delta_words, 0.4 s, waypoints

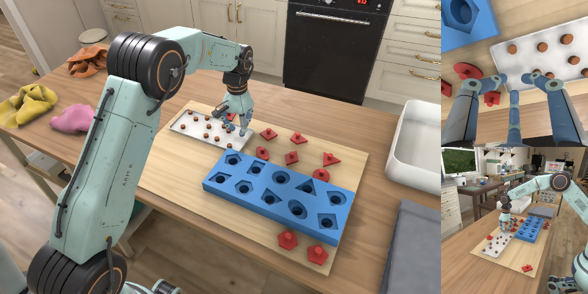R 6 669 735, 1 100 0, -25 0 97, 29, tips 0 -23 146, 20 11 146, -20 11 146. Base. Camera 1526, -6 71 70, 100 8 0

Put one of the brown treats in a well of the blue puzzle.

R left 54 away 48 cw 25 open 1t500500500i501500500m499500500 B500500500
